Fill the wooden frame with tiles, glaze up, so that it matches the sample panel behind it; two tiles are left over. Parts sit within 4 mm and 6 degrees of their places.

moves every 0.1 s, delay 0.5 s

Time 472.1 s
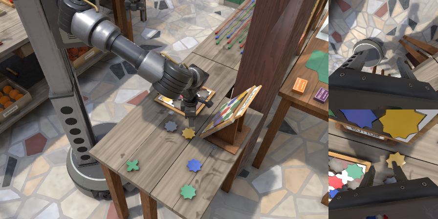C548 R535758460510600499487501401048e508651414 L461728627500600500599500489080e435633676

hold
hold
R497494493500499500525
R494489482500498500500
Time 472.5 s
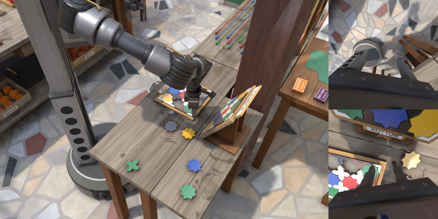C548 R539757470510600498485499401048e513652425 L461728628500600499599500488080e435633676

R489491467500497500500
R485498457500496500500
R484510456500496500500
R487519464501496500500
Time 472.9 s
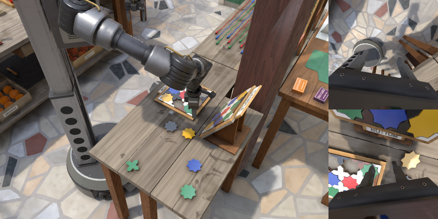C548 R539757470510600498485500401048e513652425 L461728628500600499599500488080e435633676

R492522478501497500500
R496520489500498500500
R499512497
hold
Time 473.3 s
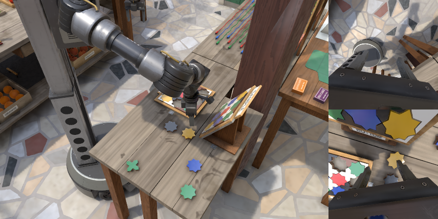C548 R534754456510599498490499400073e509649414 L461728627500600499599500488080e435633676

hold
hold
R499507500
R500513500
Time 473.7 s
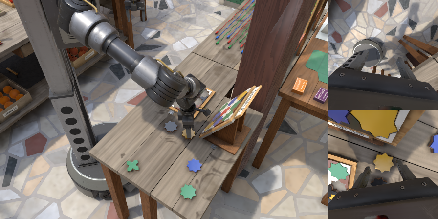C548 R531763448510600499494500400073e503652407 L461728627500600500599500489080e435633676

R500515500
R501512500
R499508500
R499504500
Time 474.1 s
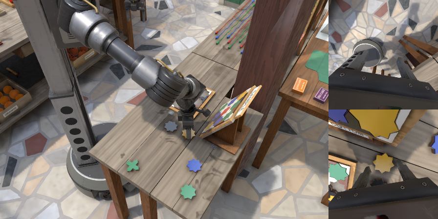C548 R531763448510599499494500400073e503653407 L461728627500600500599500488080e435633676

hold
hold
R500500500500500500495
hold
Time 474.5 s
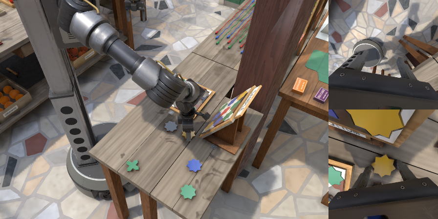C548 R531769448510600499494500400073e503656409 L461728628500600499599500488080e435633676

hold
R500500500500500500495
hold
R500500500500500500495
hold
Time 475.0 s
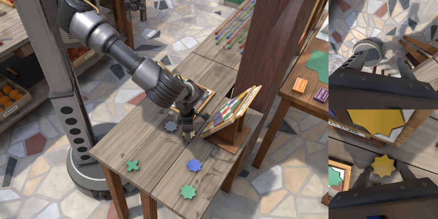C548 R531769448510599499494500400073e503657409 L461728628500600500599500488080e435633676

R500500500500500500495
R500498500
R500491500500500500495
R501483501
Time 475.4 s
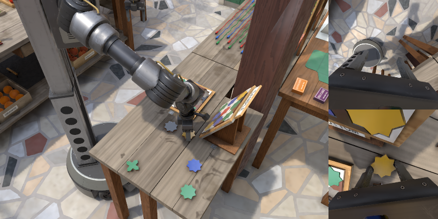C548 R531769448510599499494500400063e503657409 L461728627500600500599500488080e435633676

R504478510500501500500e507486501
R507478520
R512481534500502500500
R515486544500503500500
R517491550500504500500
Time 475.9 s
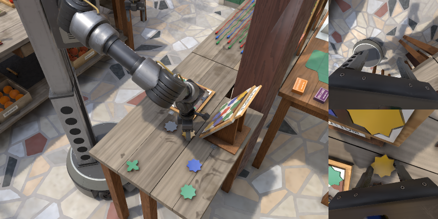C548 R531768448510599499494500400061e503656409 L461728627500600500599500488080e435633676

R518493551500504500500
R518496550500503500500
R518497550500503500500
R517499551500503500500
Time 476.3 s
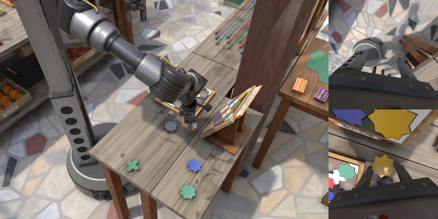C548 R534760455510599499492500400061e507652412 L461728627500600500599500488080e435633676

R517501551500503500500
R517503550500503500500
R517505549500504499500
R515507544500504499500
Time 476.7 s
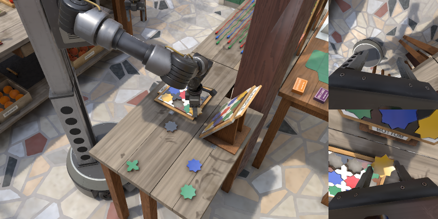C548 R541757475510599499487500401061e515653430 L461728628500600500599500488080e435633676

R512509537500503499500
R509510525
R506510516500501500500
R503507507500501500500
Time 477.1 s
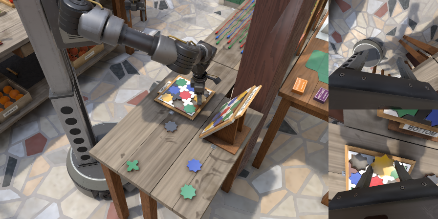C548 R549757496509600498483500402061e518656451 L461728628500600500599500488080e435633676

hold
hold
hold
hold
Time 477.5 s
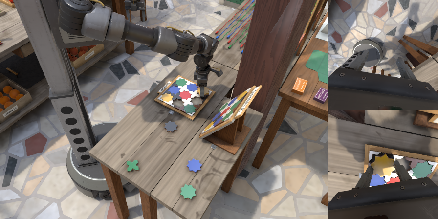C548 R554761511510600498479500402061e516659471 L461728628500600499599500488080e435633676

hold
R500501499
R501503499
R500504499
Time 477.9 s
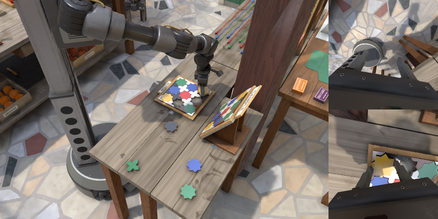C548 R555763513510600498478500403061e515661476 L461728628500600499599500488080e435633676

R500504500
R500503500
R500503500
hold
R500502500
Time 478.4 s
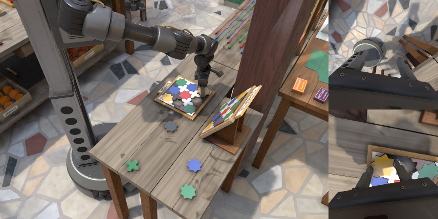C548 R555764513510600498478500403061e515661476 L461728628500600499599500488080e435633676

R500501500
hold
hold
R500500500500500500510
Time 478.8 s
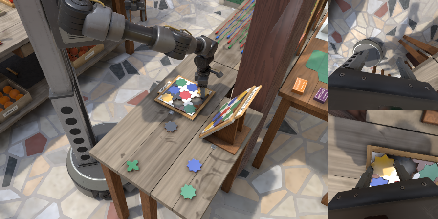C548 R555765513510600498478500403061e514662477 L461728628500600499599500489080e435633676

R500500500500500500506
hold
hold
R500498500
R500492500
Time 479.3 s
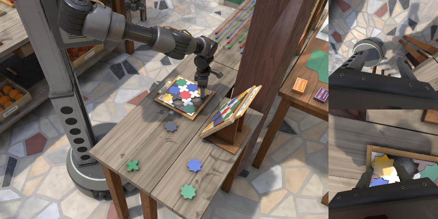C548 R555766513510600498478500403061e514662477 L461728628500600499599500488080e435633676

R498485498
R490482488500501500500e511486471
R481484475500501500506
R472488463500501501500
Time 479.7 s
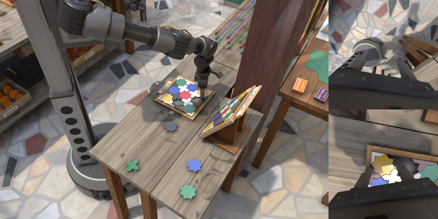C548 R555766513510600498478500403067e514662477 L461728628500600499599500488080e435633676

R467491456501501502500
R466494450501502502500
R469496448
R472497447500501502500
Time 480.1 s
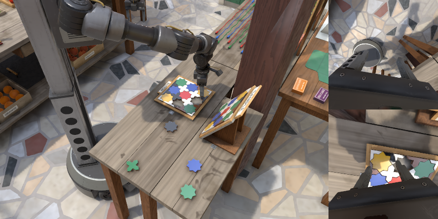C548 R552760510510599498477500403067e516659472 L461728628500600499599500488080e435633676

R475498446500501502500
R479499444500502502500
R482500442501502502500
R486500442501502502500e480488451
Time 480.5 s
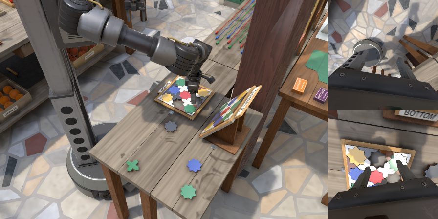C548 R540756492509600498475501403073e517656447 L461728627500600499599500488080e435633676

R490501441500502502500
R496501442500501502500
R499502441500501502500
R503503442501502502500
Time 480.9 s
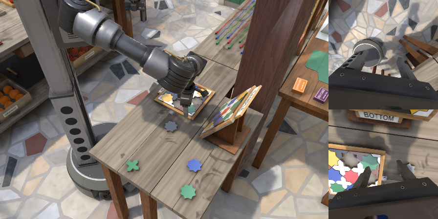C548 R530755470507600498473500404073e512655424 L461728628500600499599500489080e435633676

R506504441
R510505442500502501500
R513506443500502501500
R515508449500502501500
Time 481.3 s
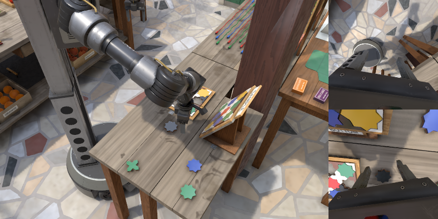C548 R526756446504600499471500404073e503650405 L461728628500600499599500489080e435633676

R514510457500501501500
R511511469500501501500
R507511480
R504507491
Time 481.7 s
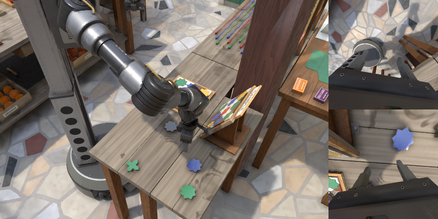C548 R529758422502600500469500405073e494647393 L461728627500600500599500489080e435633676

hold
hold
hold
R500507499
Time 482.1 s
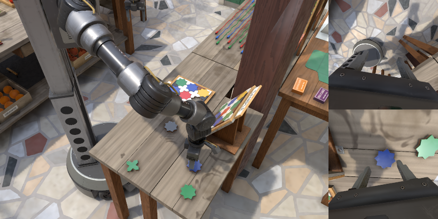C548 R534762406500600500467500406073e492648392 L461728627500600500599500489080e435633676

R500513499
R499516500e506508509
R500512501e504506507
R500507500
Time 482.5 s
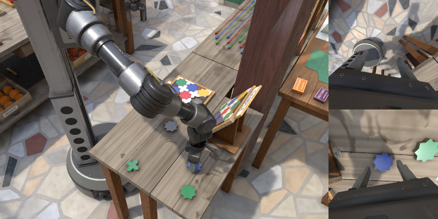C548 R535763405500600500467500406073e493649393 L461728628500600499599500488080e435633676

R499504500
hold
hold
R500500500500500500495
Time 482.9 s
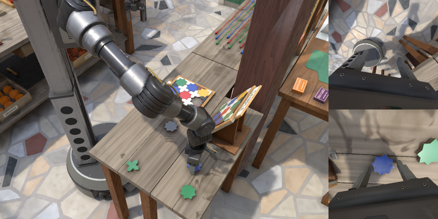C548 R534768404500600500467500406073e494652395 L461728627500600500599500488080e435633676

hold
hold
R500500500500500500495
hold
R500500500500500500495
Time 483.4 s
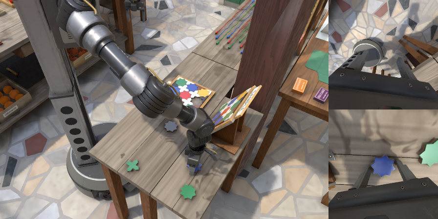C548 R534769404500600500467500406073e494653397 L461728627500600500599500488080e435633676

hold
R500500500500500500495
hold
R500500500500500500495
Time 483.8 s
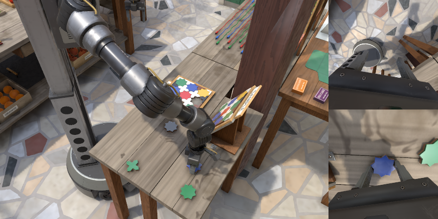C548 R535769404500600500467500406063e494653397 L461728628500600500599500488080e435633676

R500498500
R500491500
R499483502
R495478512
R490478525
R486482540500498500500
R483487550
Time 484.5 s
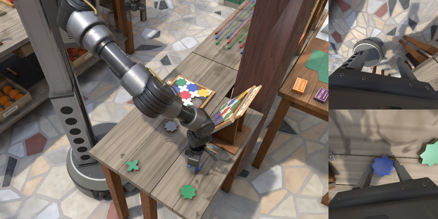C548 R535769405500600500467500406060e494653397 L461728628500600500599500488080e435633676

R483491556500498501500
R485493557501498501500e515502516
R486496557501497500500
R487497558500498500500
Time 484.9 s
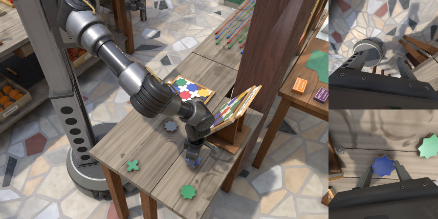C548 R533761409501600500467500406060e493648393 L461728627500600500599500488080e435633676

R488499559500498500500
R490499559500498500500
R492501559500498500500
R494502560500498501500
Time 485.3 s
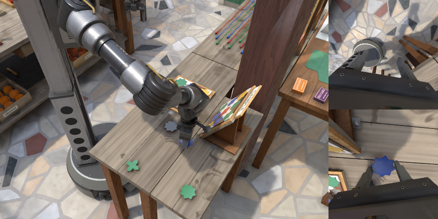C548 R526757431500600500470500405060e496648396 L461728628500600500599500489080e435633676

R496504559500498501500e521511550
R497505559500498500500
R499506553500498499500
R499508547500498500500
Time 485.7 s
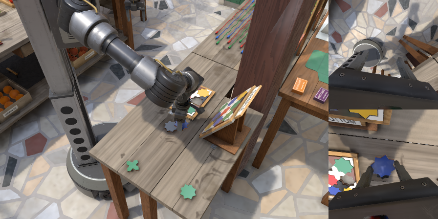C548 R522757454501600500472500404060e504652407 L461728627500600500599500488080e435633676

R500510533500498500500
R500511521
R501507510
hold
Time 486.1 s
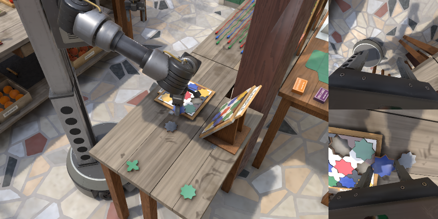C548 R520758479500600500475500403060e512657427 L461728628500600500599500488080e435633676

hold
hold
R500501500
R500502500500499500500
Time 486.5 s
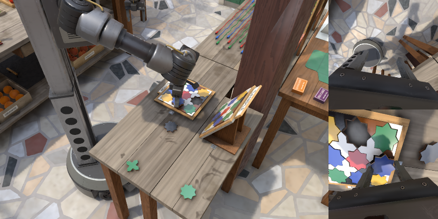C548 R520762494500600500477500403060e514662442 L461728628500600499599500488080e435633676

R500504500
R500504500
R500504500
R500503500
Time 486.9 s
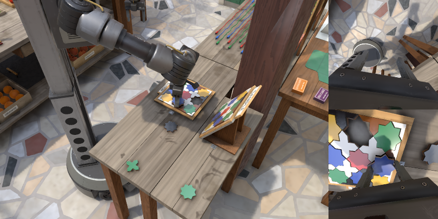C548 R520763495500600500478500403060e514663442 L461728627500600500599500488080e435633676

R500503500
R500503500
hold
hold
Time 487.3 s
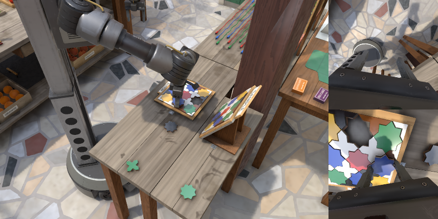C548 R520764495500600500478500402060e514663443 L461728628500600499599500488080e435633676

hold
R499500500500500500510
R500500500500500500507
hold
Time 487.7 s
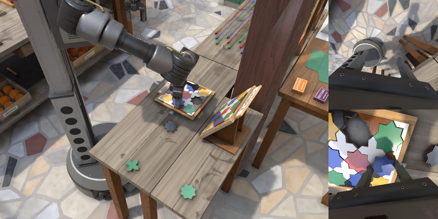C548 R520766495500600500478500402060e513664443 L461728628500600499599500489080e435633676

R500499500
hold
hold
R500496499
R500489499
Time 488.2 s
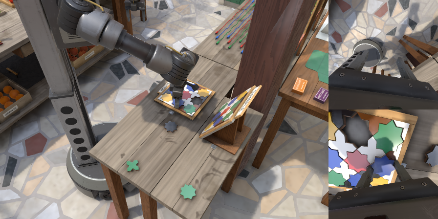C548 R520766495500600500478500402067e513664443 L461728628500600499599500488080e435633676

R501483492
R501483480
R502486465500499500505
R502490453
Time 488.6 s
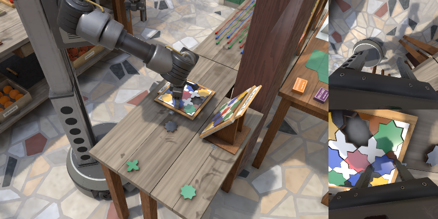C548 R520766495500600500478500402067e513664443 L461728628500600499599500488080e435633676

R502493446500499500500
R502495444500499500500e487484453
R503496445500498500500
R503497445
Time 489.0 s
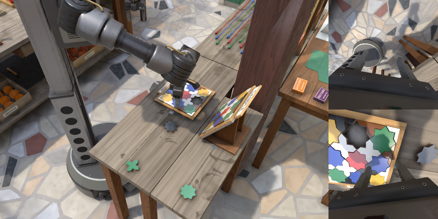C548 R521759489500600500479500402067e514661439 L461728628500600499599500488080e435633676

R503497444500499500500
R503498445500499500500
R503499444500498500500
R503500444
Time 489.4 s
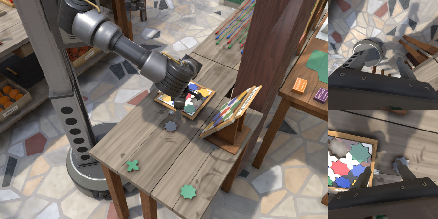C548 R521757468501600500480500402072e510655420 L461728627500600500599500488080e435633676

R503500444500499500500
R502501444500499500500
R503501444500498500500e482489479
R503502445e484490483
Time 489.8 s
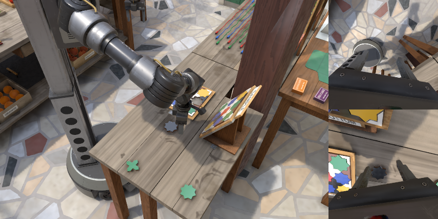C548 R523755445500600500482500402072e502650403 L461728628500600499599500488080e435633676

R503502445500499500500
R502504445500499500500
R503504444500498500500
R503505445
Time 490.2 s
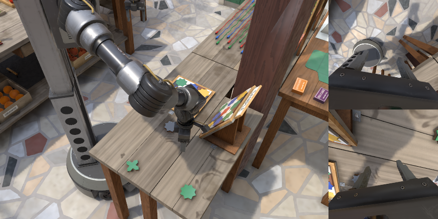C548 R524756422500600500485500401072e492646391 L461728628500600499599500488080e435633676

R503507449500499500500
R503509455500499500500
R502510465
R501511476499499499500
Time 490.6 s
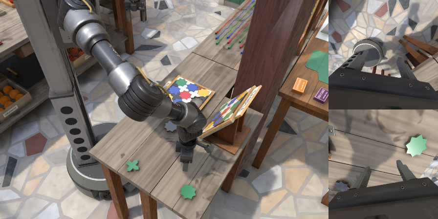C548 R525757399500600500487500401072e486642385 L461728627500600500599500488080e435633676

R500509487
R500504495
R500501499500500500500
R500500500
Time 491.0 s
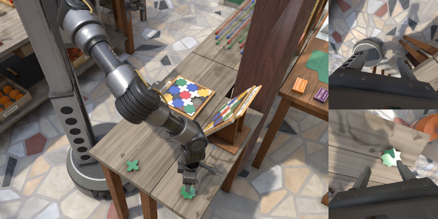C548 R526760379500600501489501401072e484644384 L461728627500600500599500488080e435633676

hold
R500501500
R500507500
R500512500500499500500
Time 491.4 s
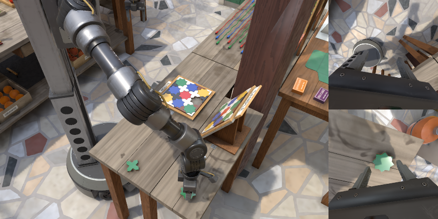C548 R526763374500600500490500401072e484647385 L461728627500600500599500488080e435633676

R500514501
R500512500
R500508500
R500504500
hold
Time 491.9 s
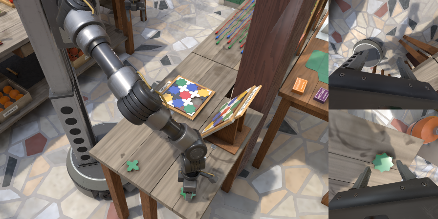C548 R526764374500600500490500401072e485648386 L461728627500600500599500488080e435633676

hold
hold
R500500500500500500495
hold
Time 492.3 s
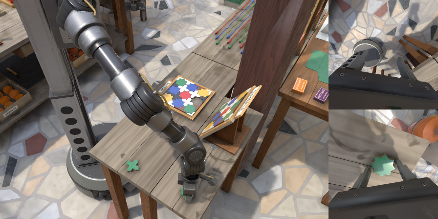C548 R526769374500600500490500400072e486652389 L461728627500600500599500488080e435633676

hold
R500500500500500500495
hold
R500500500500500500495
hold
